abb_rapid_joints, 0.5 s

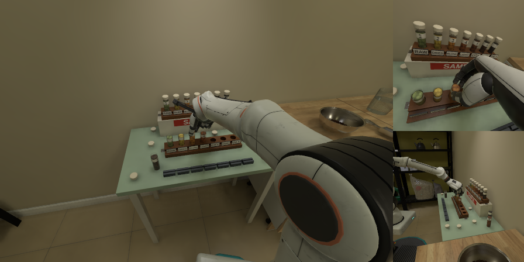R joints -24 6 106 -26 33 47, 645 268 122, 8 32 -94, 98 -21 1, 22, tips 22 43 177, 34 88 179, 8 86 178, -15 61 80, -31 60 72. Torso joints 355. Base. Head 7 38. Camera 27 168 614, 78 10 -62, 13 -99 0
MoveAbsJ [-24.2,5.7,105.7,-26.4,33.3,46.6], vmax, fine, tool0;
g_MoveTo 22.2;
Set_thumb [21.6,43.5,176.6];
Set_index [33.5,87.9,178.7];
Set_middle [8.5,86.1,177.8];
Set_ring [-14.6,60.7,79.6];
Set_little [-31.4,59.8,72.0];
Set_torso [355.3];
Set_base [0.0,0.0,0.0];
Set_head [7.5,38.3];

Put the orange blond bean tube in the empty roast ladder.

MoveAbsJ [-24.2,6.3,106.8,-26.9,31.3,48.3], vmax, fine, tool0;
g_MoveTo 7.1;
Set_thumb [24.9,65.7,170.3];
Set_index [31.3,73.3,174.0];
Set_middle [8.1,77.6,173.7];
Set_ring [-14.9,61.0,79.4];
Set_little [-30.5,59.3,72.2];
Set_base [0.0,-0.1,0.0];
